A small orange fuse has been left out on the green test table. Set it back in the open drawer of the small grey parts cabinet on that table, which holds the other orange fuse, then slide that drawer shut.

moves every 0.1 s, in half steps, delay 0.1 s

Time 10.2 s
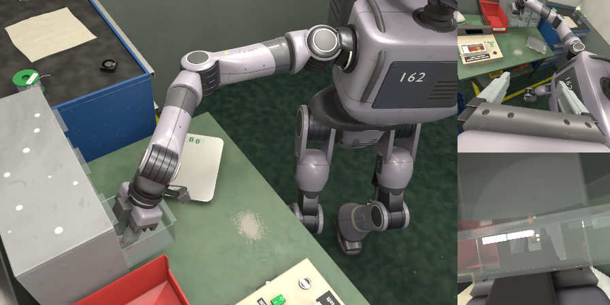C551 R453698346457586472446500584027e492655432 L636623379421559517504479598094e722643395

hold
R507488507
R518462516
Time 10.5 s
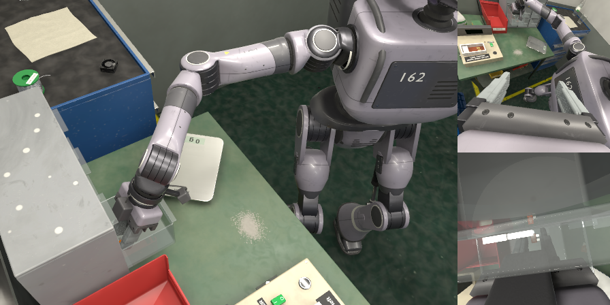C551 R453698347458586473446500584028e492655432 L636623379421559517504479598094e722643395

R532432521
R541414527
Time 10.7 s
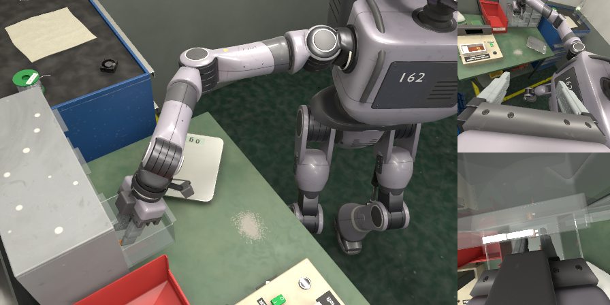C551 R456693349458586473446500584028e491654434 L635623379421559517504479598094e722643395

R548412531
R554416534500500500500
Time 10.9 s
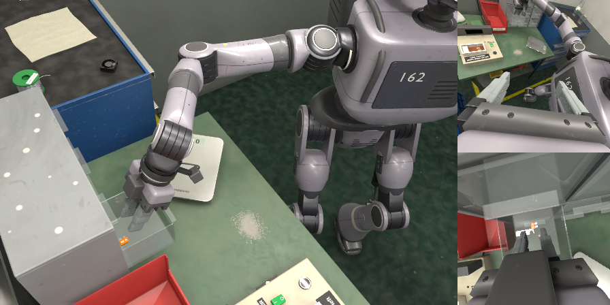C551 R461683352457586472446500584028e491652437 L636623379421559517505479598094e722643395

R563434541497500506500
R575462550493500513500
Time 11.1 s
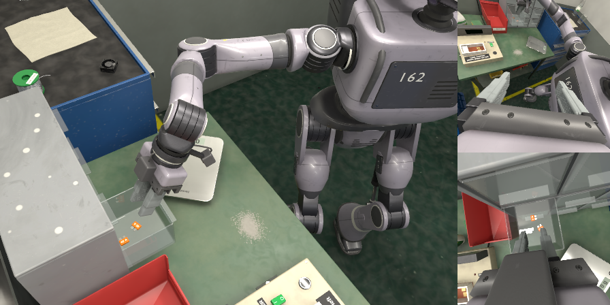C551 R467675356457586472446500584028e490650439 L636623379421559517505479598094e722643395

R572502547491500514500
R555540536491502514500e495488549
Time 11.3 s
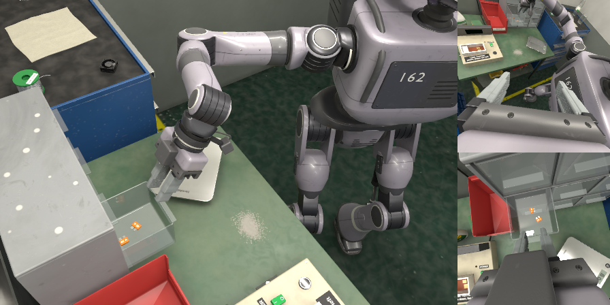C551 R475672361452582469446500584028e489648445 L636623379421559517505479598094e722643395

R531562520493502513500
R508562506496500507500
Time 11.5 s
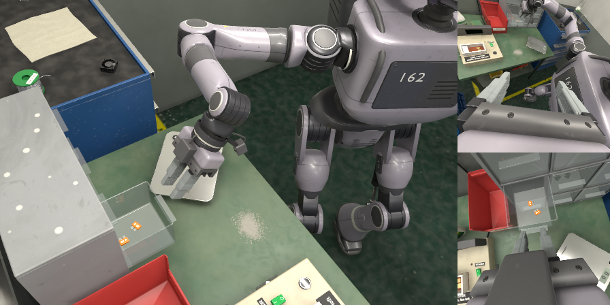C551 R480676364449579467446500584028e489646450 L636623379421559517505479598094e722643395

R499546499499500504500
R497522497
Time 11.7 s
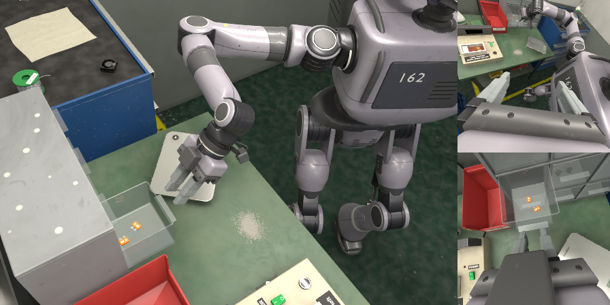C551 R481684365446577466446500584028e489645453 L636623379421559517505479598094e722643395

hold
hold
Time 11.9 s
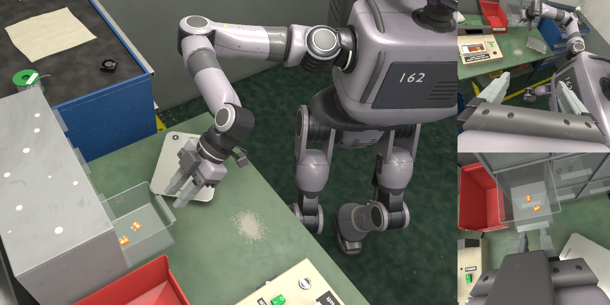C551 R481685364445576465446500584028e489645452 L636623379421559517505479598094e722643395

R487500493
R472500483
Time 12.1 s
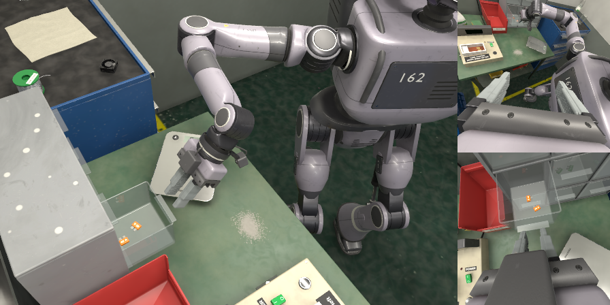C551 R481685364446576465446500584028e489645452 L636623379421559517505479598094e722643395

R458500474
R449500466
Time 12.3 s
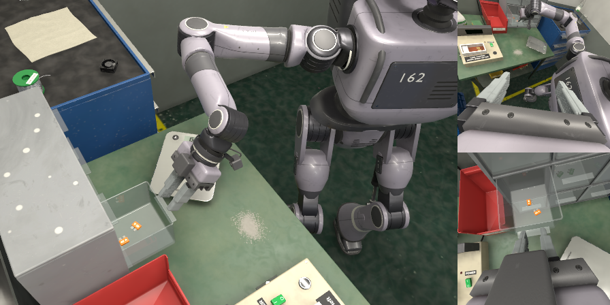C551 R478685363446576465446500584028e489646451 L636623379421559516504479598094e722643395

R444500463499500499500
R442500461
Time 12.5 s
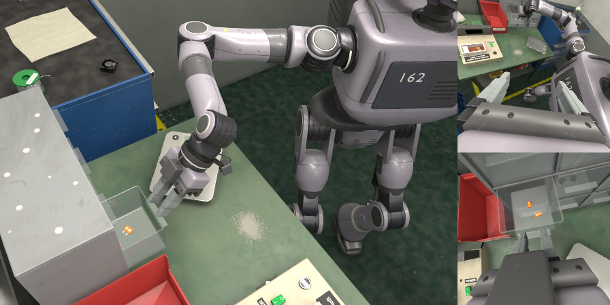C551 R471685358446577466446500584028e489647449 L636623379421559516504479598094e722643395

R442500464
R446500466
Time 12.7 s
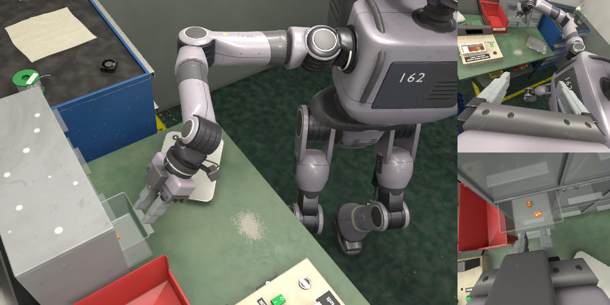C551 R464685354446577465446500584028e489648446 L636623379421559516504479598094e722643395

R452500469
R459500473
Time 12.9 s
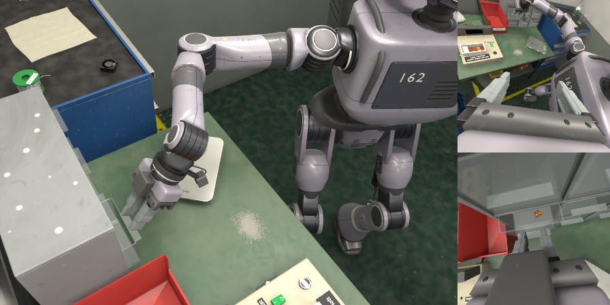C551 R459685350446577465446500584028e490650442 L636623379421559516504479598094e722643395

R469500480
R477500486
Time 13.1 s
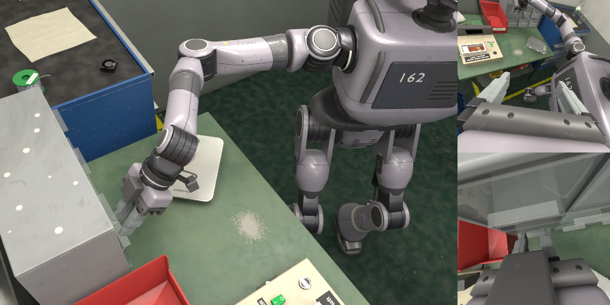C551 R454685348446577465446500584028e490651439 L636623379421559516504479598094e722643395

R487500493
hold
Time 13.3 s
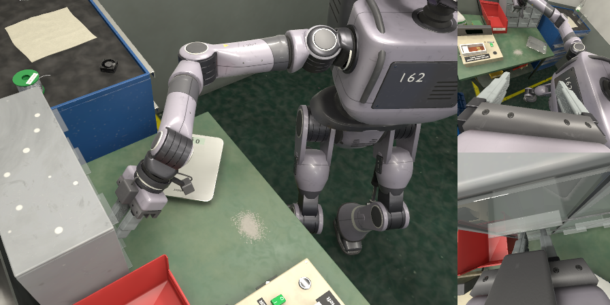C551 R453685347446577466446500584027e491652437 L636623380421559516504479598094e722643395

hold
R514490509499500501540
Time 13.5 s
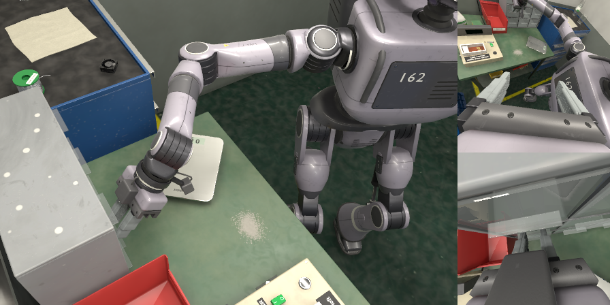C551 R453685347446577466446500584027e491652437 L636623380421559516504479598094e722643395

R537480523499500501540
R556470537500500500540
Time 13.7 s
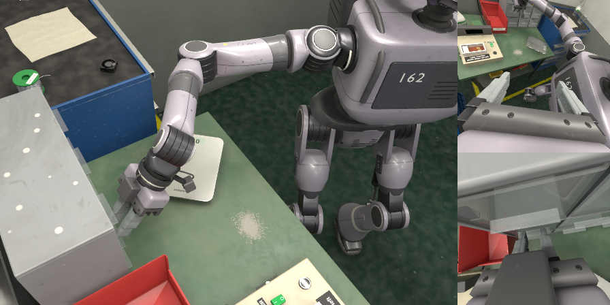C551 R455684348446577465446500584028e490652438 L635623379421559517504479598094e722643395

R561460541500500500540
R556460537500500500540
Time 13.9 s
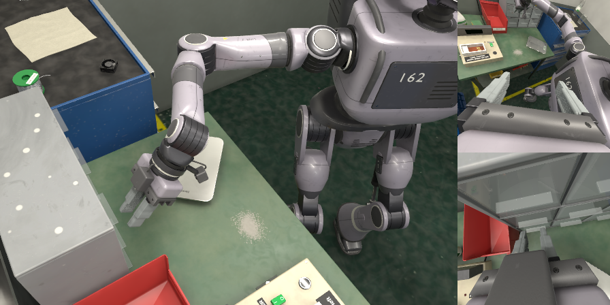C551 R462680352446576465445500584028e490650442 L636623379421559517505479598094e722643395

R548462531500500500540
R537468523501500499540
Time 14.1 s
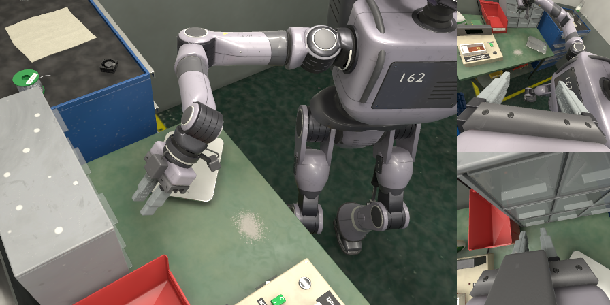C551 R467676356446576465445500584036e489648445 L636623379421559517505479598094e722643395

R525476517501502499540
R514486509500500500526
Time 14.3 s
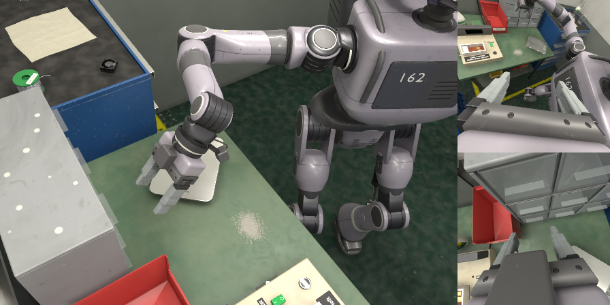C551 R471673358446577465446500584068e489647447 L636623379421559517505479598094e722643395

R506494503500500500500
R500500500
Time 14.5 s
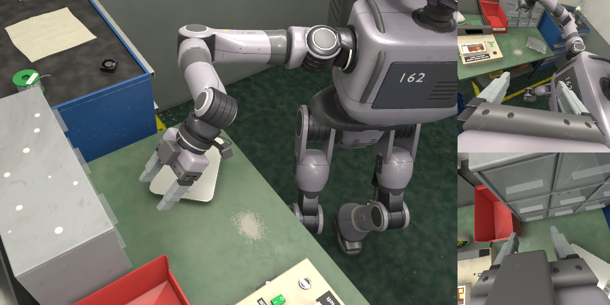C551 R472671359446576465446500584068e489647447 L636623379421559517505479598094e722643395

hold
hold
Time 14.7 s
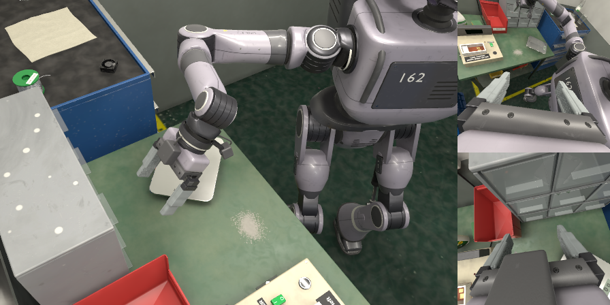C551 R472671359446577465446500584094e489647447 L636623379421559517504479598094e722643395

hold
hold
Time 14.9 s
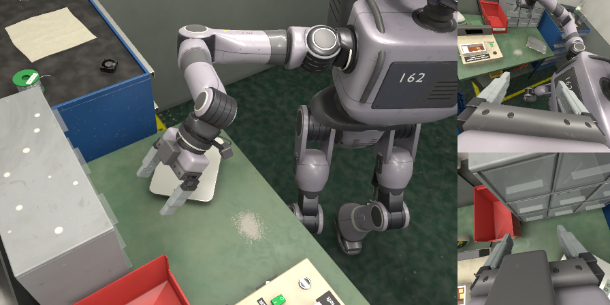C551 R472671359446577465446500584094e489647447 L636623379421559517504479598094e722643395

hold
hold
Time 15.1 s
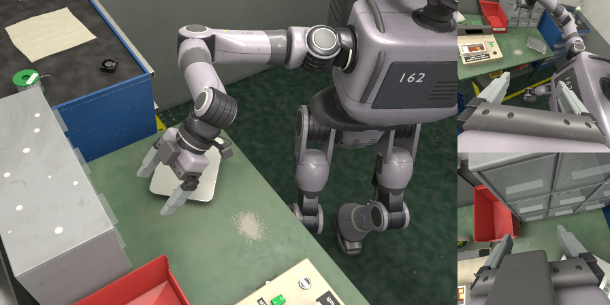C551 R472671359446577465446500584094e489647447 L636623379421559517504479598094e722643395

hold
hold
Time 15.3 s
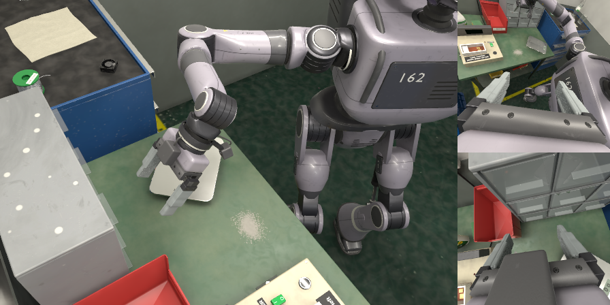C551 R472672359446577465446500584094e489647447 L636623379421559516504479598094e722643395

hold
hold
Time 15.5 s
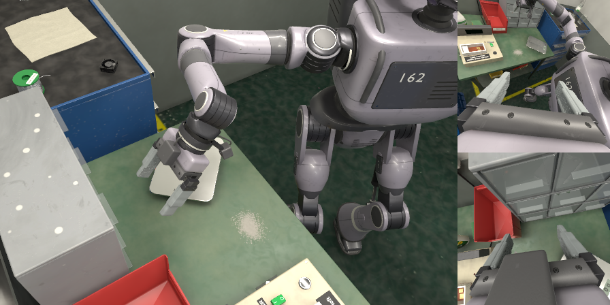C551 R472672359446577465446500584094e489647447 L636623379421559516504479598094e722643395

done
